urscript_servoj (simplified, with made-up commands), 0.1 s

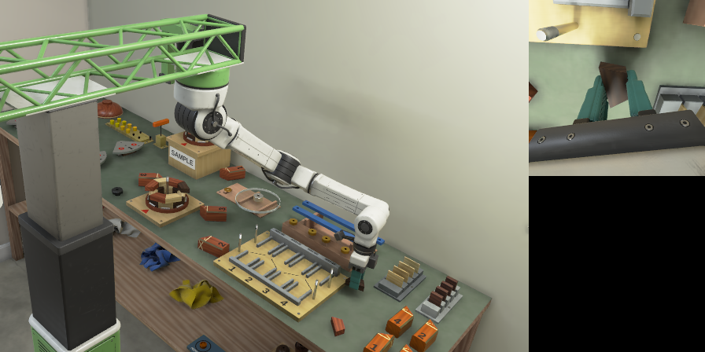R joints 10 52 82 73 -52 -86 -4, 632 -414 51, 0 0 -100, 98 22 0, 29. Torso joints 606. Base. Camera -645 -992 1126, 70 54 -48, 65 -76 10
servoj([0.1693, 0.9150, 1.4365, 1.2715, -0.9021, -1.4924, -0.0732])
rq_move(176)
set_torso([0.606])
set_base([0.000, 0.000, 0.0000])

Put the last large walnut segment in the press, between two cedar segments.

servoj([0.0890, 0.9736, 1.4602, 1.4361, -0.9686, -1.5860, -0.1023])
rq_move(201)
